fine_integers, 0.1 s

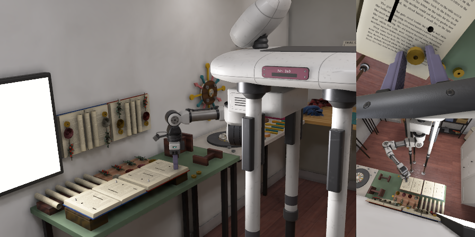R 632 -59 85, 0 0 -100, 65 -76 0, 30. Base. Camera -456 1153 723, 64 -73 -25, -76 -65 -5
63168,-5934,8469,-29398,-10960,25,3015,0,0,0

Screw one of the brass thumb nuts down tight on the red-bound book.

63210,-5935,8451,-29395,-10959,6,2016,-18,-11,1
